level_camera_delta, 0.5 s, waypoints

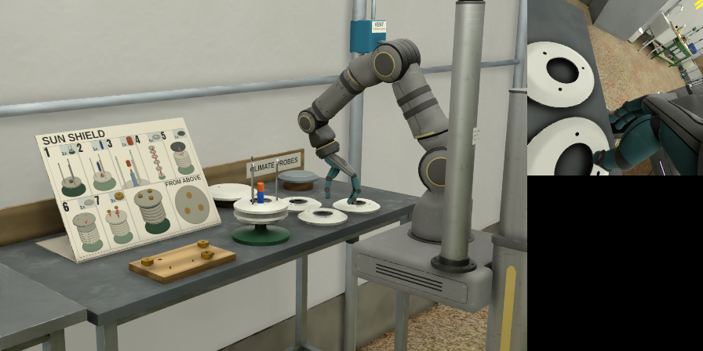R 198 451 1735, -19 98 -6, 97 17 -19, 45, tips 13 11 105, 20 68 105, 5 68 105. Base. Camera 1355, 0 22 98, 100 0 0

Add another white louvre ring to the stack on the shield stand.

R506546498500500500501t500501500i500500500m500500500 B500500500
